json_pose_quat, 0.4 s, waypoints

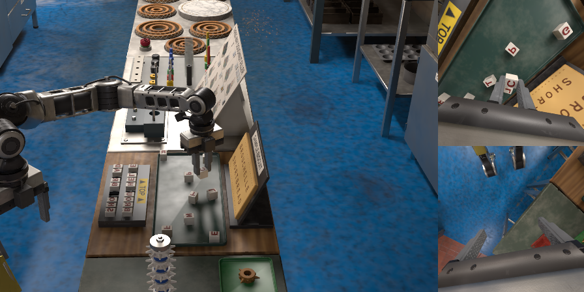R 404 -2 230, 0 0 -100, 0 100 0, 110. L 383 591 75, 0 2 -100, 33 94 2, 25. Base. Camera 1329 -547 1020, -53 68 -51, 78 62 2
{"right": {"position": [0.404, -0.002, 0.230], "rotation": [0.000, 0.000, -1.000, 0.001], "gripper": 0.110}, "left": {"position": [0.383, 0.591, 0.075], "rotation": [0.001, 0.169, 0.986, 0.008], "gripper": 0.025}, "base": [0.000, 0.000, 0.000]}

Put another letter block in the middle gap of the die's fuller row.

{"left": {"position": [0.284, 0.461, 0.073], "rotation": [0.001, 0.369, 0.929, 0.003], "gripper": 0.000}}
